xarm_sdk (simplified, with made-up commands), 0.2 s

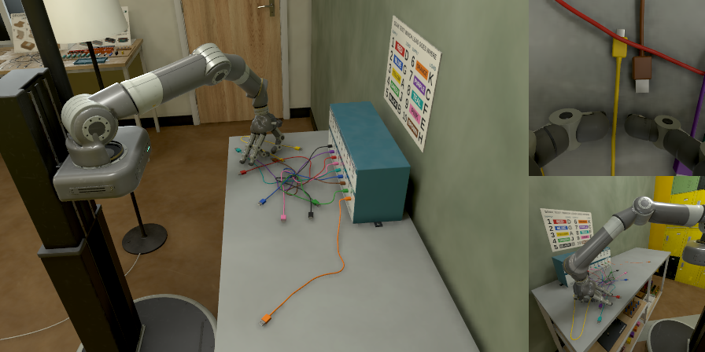R 545 477 5, 15 -22 -97, -78 -62 2, 13, tips 0 -19 158, 30 125 157, 0 17 160, -30 124 157. Base. Camera 510 -1015 893, 0 83 -55, 100 -4 -5
arm.set_servo_cartesian([545.0, 477.2, 5.1, 178.7, -15.1, -51.3])
arm.set_gripper_position(72)
arm.move_thumb(0.0, -19.2, 157.7)
arm.move_index(30.3, 124.5, 156.9)
arm.move_middle(0.0, 17.0, 160.0)
arm.move_ring(-30.3, 124.4, 157.3)
base.move(0.0, 0.0, 0.0)

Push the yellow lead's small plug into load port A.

arm.set_servo_cartesian([544.6, 477.2, 3.5, 178.9, -15.1, -51.4])
arm.set_gripper_position(59)
arm.move_thumb(0.0, -16.8, 157.8)
arm.move_index(30.3, 124.3, 157.2)
arm.move_middle(0.0, 14.4, 160.0)
arm.move_ring(-30.3, 126.0, 155.7)
